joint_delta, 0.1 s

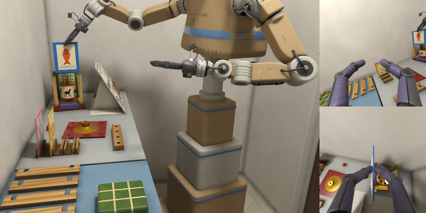R joints 60 36 -14 61 -67 -52 157, 635 -447 1158, 68 -5 -73, -5 -100 3, 0, tips 0 -6 146, 0 8 146. L joints -24 36 -10 128 2 0 103, 406 224 1154, 89 -45 8, -42 -88 -24, 36, tips 0 26 145, 0 -26 147. Torso joints 656. Base. Camera 795 1160 1341, -38 -87 -32, -92 40 2

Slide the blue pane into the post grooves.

R509501515475520482472500t500514492i500475486 L500501501502500498501500t500500500i500500500 T499 B500500500
